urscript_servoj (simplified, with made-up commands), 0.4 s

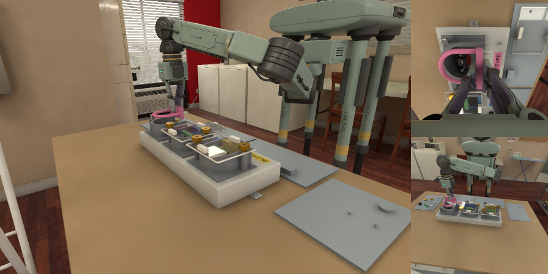R joints -27 108 73 96 70 104 20, 670 -201 136, 0 0 -100, -100 6 0, 11. Torso joints 588. Base. Camera 1073 500 309, -56 -75 -34, -79 61 -3
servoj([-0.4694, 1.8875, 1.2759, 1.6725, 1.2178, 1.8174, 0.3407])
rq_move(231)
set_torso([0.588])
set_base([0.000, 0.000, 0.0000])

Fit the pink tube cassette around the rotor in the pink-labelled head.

servoj([-0.4739, 1.8736, 1.2881, 1.6908, 1.2301, 1.8026, 0.3350])
rq_move(241)
